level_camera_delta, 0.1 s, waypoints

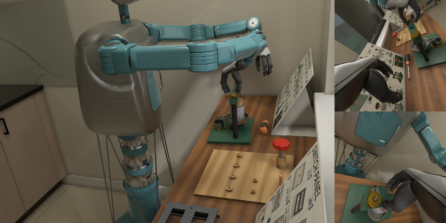R 206 470 1261, 0 100 0, -59 0 81, 35, tips 10 22 124, 24 73 126, 7 73 125. L 394 477 1503, 0 100 0, -23 0 97, 58, tips 15 -10 125, 24 -83 125, 7 -83 126. Base. Camera 680, -5 39 92, 99 12 0

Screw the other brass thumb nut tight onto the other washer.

R510501479500503500502t505498501i500501500 L500500499500498500499t500500500i500500500m500500500 B500500500
